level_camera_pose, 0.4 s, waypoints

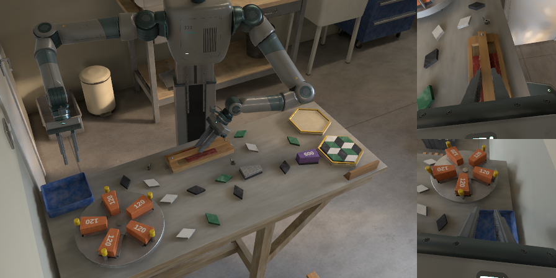R -533 1172 1140, 21 77 -61, -94 0 -34, 36. L -27 1332 1386, -60 74 -30, -45 0 89, 25. Base. Camera 2235, 1 68 74, 100 -1 0
R367793535521577439406500466036 L493833596440574470455500589025 B500500500

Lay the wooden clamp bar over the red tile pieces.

L493834596440574470455500589015
